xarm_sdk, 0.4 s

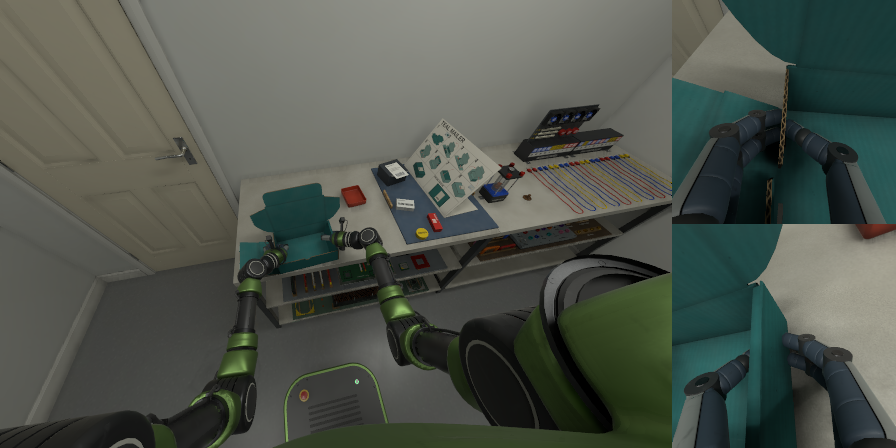R 668 -117 30, 68 21 -70, 7 -97 -23, 20, tips 0 -29 144, 12 5 146, -12 10 143. L 662 126 28, 79 5 -61, 6 -100 0, 0, tips 0 6 143, 12 -8 145, -12 -8 146. Base. Head -12 52. Camera 103 -17 844, 60 -13 -79, -21 -98 0
right.set_servo_cartesian([667.9, -117.1, 30.1, -162.0, -42.7, -8.6])
right.set_gripper_position(132)
right.move_thumb(0.0, -29.1, 144.4)
right.move_index(11.5, 5.4, 146.2)
right.move_middle(-11.5, 9.7, 142.8)
left.set_servo_cartesian([662.4, 125.9, 28.1, -179.7, -52.5, 3.1])
left.set_gripper_position(0)
left.move_thumb(0.0, 5.7, 143.1)
left.move_index(11.5, -8.3, 144.7)
left.move_middle(-11.5, -8.2, 145.7)
base.move(0.0, 0.0, 0.0)
head.move(-11.9, 51.9)

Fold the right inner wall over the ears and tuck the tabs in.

right.set_servo_cartesian([670.2, -114.4, 26.3, -171.8, -43.2, -1.8])
right.set_gripper_position(33)
right.move_thumb(0.0, -16.1, 141.5)
right.move_index(11.5, -7.0, 141.0)
right.move_middle(-11.5, 10.7, 142.7)
left.set_servo_cartesian([660.9, 125.2, 14.8, -180.3, -53.8, 2.5])
left.set_gripper_position(3)
left.move_thumb(0.0, -12.4, 132.9)
left.move_index(11.5, 8.7, 137.8)
left.move_middle(-11.5, 8.4, 138.1)
base.move(0.0, -0.1, 0.0)
head.move(-11.8, 52.0)
